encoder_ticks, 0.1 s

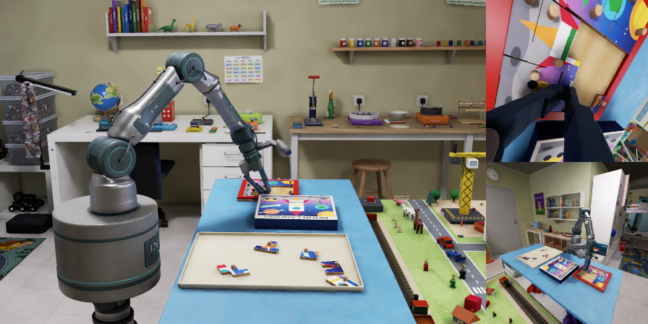R joints -51 43 99 -37 26 164, 483 458 832, 38 5 -92, 91 15 38, 9. Torso joints 137. Base. Camera 754 -1665 1475, -16 96 -24, 99 17 -1
1466,2536,3173,1629,2343,3910,9,137,0,0,2048

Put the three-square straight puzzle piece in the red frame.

1466,2538,3172,1629,2342,3910,16,137,0,0,2048
